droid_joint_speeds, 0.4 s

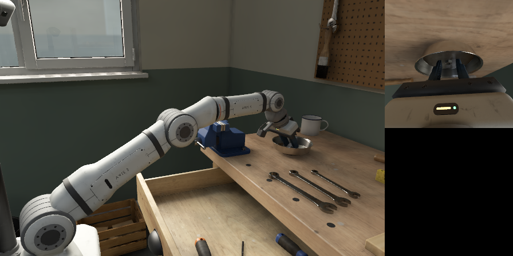R joints -10 57 33 0 55 1, 901 150 191, 57 10 -82, -17 99 0, 34. Torso joints 299. Camera 170 -675 574, 35 89 -30, 93 -36 0

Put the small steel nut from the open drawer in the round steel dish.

[0.00, 0.01, -0.20, 0.00, 0.19, 0.00, 0.55, 0.000]
